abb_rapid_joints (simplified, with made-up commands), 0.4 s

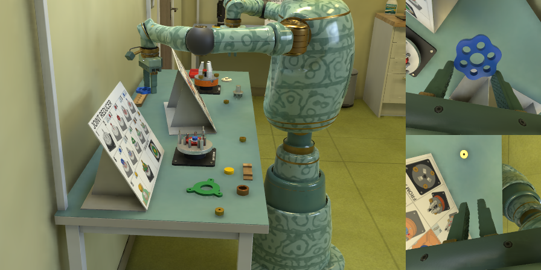R joints 92 63 -77 136 -125 122 -73, 329 -243 1080, -1 0 -100, -97 -25 1, 15. L joints 97 35 -94 79 125 -105 117, 558 217 1032, 1 -1 -100, 64 -77 1, 59. Torso joints 369. Base. Camera -4 1844 1538, 20 -91 -37, -97 -22 2
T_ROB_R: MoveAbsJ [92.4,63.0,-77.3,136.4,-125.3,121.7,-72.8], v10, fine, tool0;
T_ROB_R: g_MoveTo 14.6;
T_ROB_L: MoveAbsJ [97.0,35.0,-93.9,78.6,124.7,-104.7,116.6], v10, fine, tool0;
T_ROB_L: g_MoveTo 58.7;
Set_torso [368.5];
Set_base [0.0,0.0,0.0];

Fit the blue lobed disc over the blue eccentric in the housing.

T_ROB_L: MoveAbsJ [93.4,54.3,-86.4,102.8,126.2,-111.9,76.5], v300, fine, tool0;
T_ROB_L: g_MoveTo 48.8;
Set_base [0.0,0.1,0.0];
